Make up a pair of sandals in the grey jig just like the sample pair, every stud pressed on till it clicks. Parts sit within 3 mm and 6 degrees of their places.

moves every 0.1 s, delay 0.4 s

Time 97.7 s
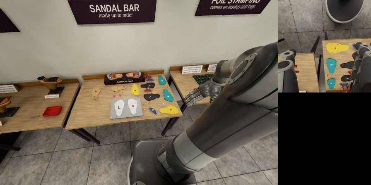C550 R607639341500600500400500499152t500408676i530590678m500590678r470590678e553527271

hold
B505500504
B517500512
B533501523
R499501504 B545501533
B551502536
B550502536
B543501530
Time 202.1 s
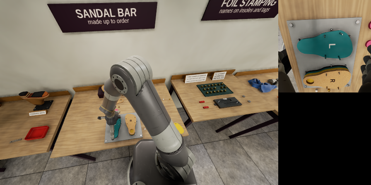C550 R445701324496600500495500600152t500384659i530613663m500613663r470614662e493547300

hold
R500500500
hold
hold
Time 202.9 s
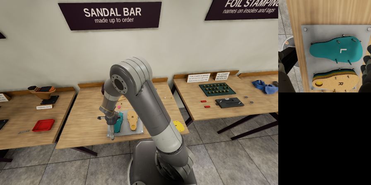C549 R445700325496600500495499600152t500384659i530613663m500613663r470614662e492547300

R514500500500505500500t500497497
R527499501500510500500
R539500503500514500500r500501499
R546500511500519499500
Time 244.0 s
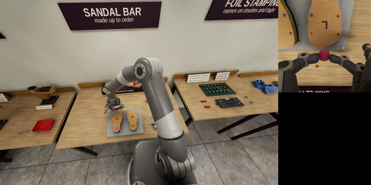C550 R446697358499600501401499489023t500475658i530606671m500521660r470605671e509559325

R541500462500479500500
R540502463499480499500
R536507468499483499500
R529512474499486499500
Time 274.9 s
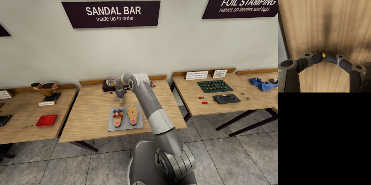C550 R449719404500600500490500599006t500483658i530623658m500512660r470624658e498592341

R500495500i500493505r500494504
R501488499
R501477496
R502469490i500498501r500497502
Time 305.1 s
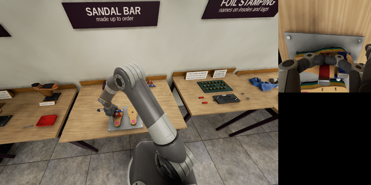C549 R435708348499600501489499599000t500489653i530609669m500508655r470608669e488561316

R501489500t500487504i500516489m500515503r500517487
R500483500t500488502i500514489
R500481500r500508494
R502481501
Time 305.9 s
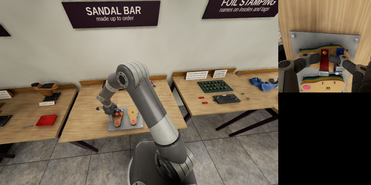C550 R436701347500600500489500599020t500477658i530623658m500521660r470623658e492557314

R546500527
R546500527
R547500527
R547500526
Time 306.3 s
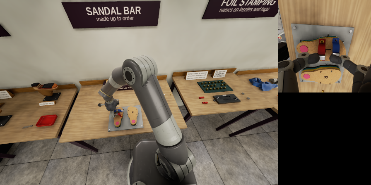C549 R444692352500600500489500599024t500475658i530624657m500522660r470625657e500551313

R546500527500501500500
R546500527
R546501527
R546501527
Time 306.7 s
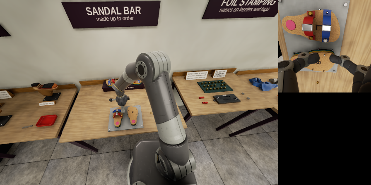C550 R464692363500600500488500599024t500475658i530624657m500522660r470625657e511550317

R546500526
R547500526
R547500527e526506509
R546500527e526508509
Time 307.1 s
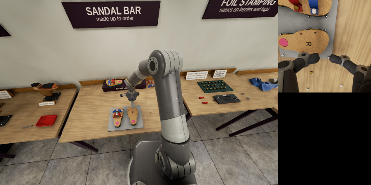C550 R485692375500600500489500599024t500475658i530624657m500522660r470625657e523550321

R546500527e524509508
R546500527e522510508
R546502526e522512510
R546505526
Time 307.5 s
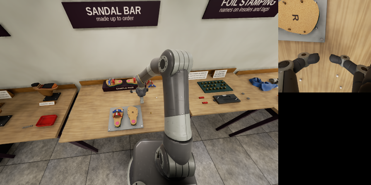C550 R506692387500600500489500599024t500475658i530624657m500522660r470625657e534552324

R545510526
R543514525
R538520522
R531523518
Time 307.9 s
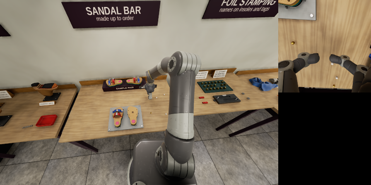C550 R526692399500600499489501599024t500475658i530624657m500522660r470625657e544557328

R519521511
R507515505
R501508501
hold
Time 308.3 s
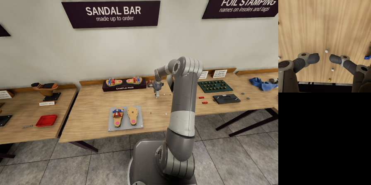C550 R545699409499600499489501599024t500475658i530624657m500522660r470625657e553566335

hold
hold
hold
hold
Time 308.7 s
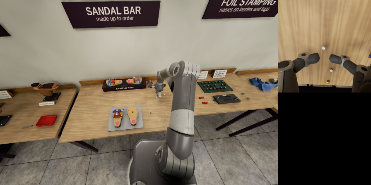C550 R550706413500600499489501599024t500475658i530624657m500522660r470625657e556572338

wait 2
R499504500
R499509499500501500500
R500516499
R500521499
R500522500
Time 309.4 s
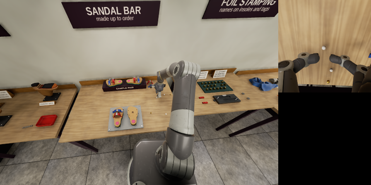C550 R550706413500600500489500599024t500475658i530624657m500522660r470625657e555572338

R500519501
R500514499
R500510499
R500505500
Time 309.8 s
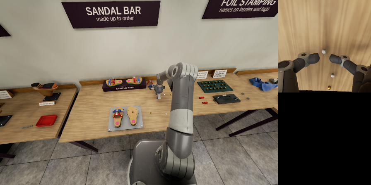C550 R550713412500600499490501600024t500475658i530624657m500522660r470625657e555576340

hold
R499500500
Rt500506500m500495500
R500500500
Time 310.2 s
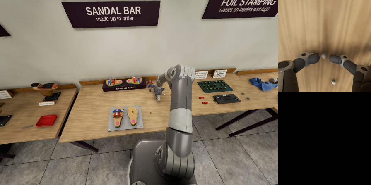C550 R550719412500600499490501600024t500475658i530624657m500522660r470625657e555580342

Rm500495500
Rt500504500m500495500
Rt500503500m500495500
Rt500503500m500495500
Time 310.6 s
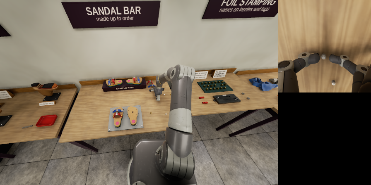C550 R550719412500600500490500600020t500477658i530624657m500520660r470625657e555581343

Rt500504500m500495500
Rt500504500m500495500
Rt500500499m500498499
Rt500502498i500496504m500496497r500497502
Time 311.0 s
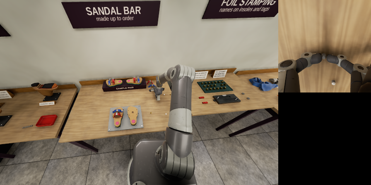C550 R550719412500600500490500600009t500482658i530624657m500514660r470625657e555581342

Rt500502497i500493506r500494505
Rt500504498i500493506m500495498r500493506
Ri500492506m500495498r500492506
Ri500492506r500492506
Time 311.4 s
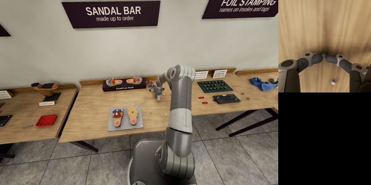C550 R550719412500600500490500600006t500483659i530624657m500512661r470625657e555581342

Ri500492506r500493505
R500497500t500503498i500493504r500493505
R500492500
R498483499
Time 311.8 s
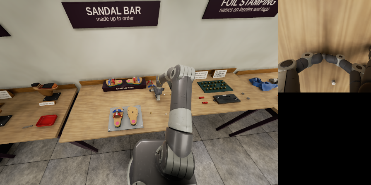C550 R550719412500600500490500600006t500483659i530616664m500512660r470616664e555581343

R494473497i500497502r500498501
R484467492
R472465487
R462469483r500498501
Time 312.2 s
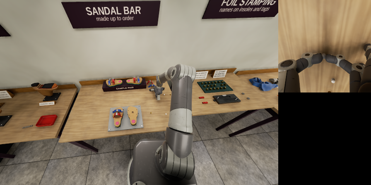C550 R550717412500600500490500600006t500483659i530608669m500512661r470608670e555580342

R457474481e481475485
R455480479e480479486
R453484479e478482487
R451487478e477485489
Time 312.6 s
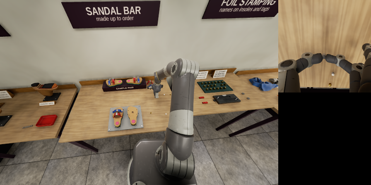C550 R540702408500600500490500600006t500483659i530605671m500512661r470607670e551569336

R451490478
R451493478500499500500
R451496477
R450497478
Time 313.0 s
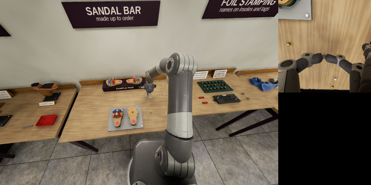C550 R520694399500600500490500600006t500483659i530605671m500512661r470605671e542558330

R450499477
R451499478
R451500477
R451500477
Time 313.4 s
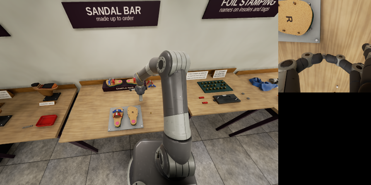C550 R498691389500600501489500599006t500483659i530605671m500512661r470605671e531553326

R450500478
R450500478
R451500478
R451500478e477506496
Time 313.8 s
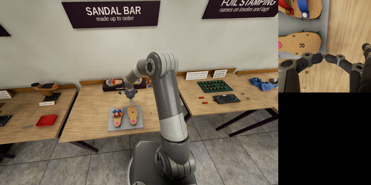C550 R476691379500600500489500599006t500483659i530605671m500512661r470605671e519552322

R451502477
R454506479
R459512481
R471516487
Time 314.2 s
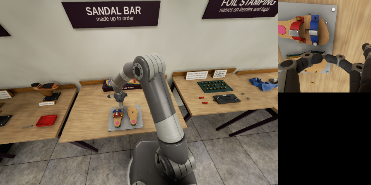C550 R454691369500600500489500599006t500483659i530605671m500512661r470605671e507554319

R487516494
R497511499
hold
hold
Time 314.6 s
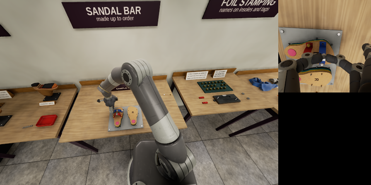C550 R435695361501600500489500599006t500483659i530605671m500512661r470605671e496559318

hold
R501500500
hold
R501500500
hold
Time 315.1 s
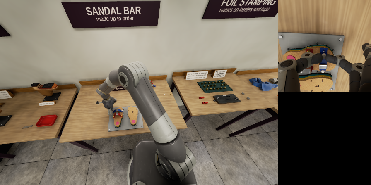C550 R433699360500600500489500599006t500483659i530605671m500512661r470605671e492562319

R501500500
hold
hold
R500506500
R500511500
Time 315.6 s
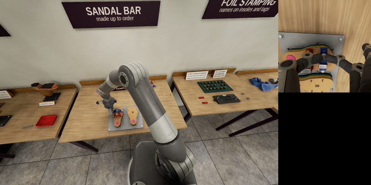C550 R433699360500600500489500599006t500483659i530605671m500512661r470605671e492562319

R500513500
R501511500
R501508500
R500506500
R500506500
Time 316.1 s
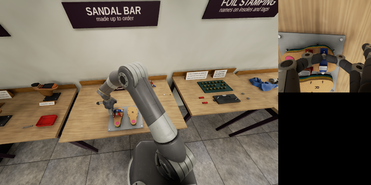C550 R433701360500600500489500599006t500483659i530605671m500512661r470605671e492563320

R500506500
hold
R500501500
hold
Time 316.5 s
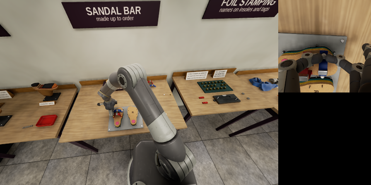C550 R433705360500600500489500599006t500483659i530605671m500512661r470605671e490565321

hold
hold
hold
hold
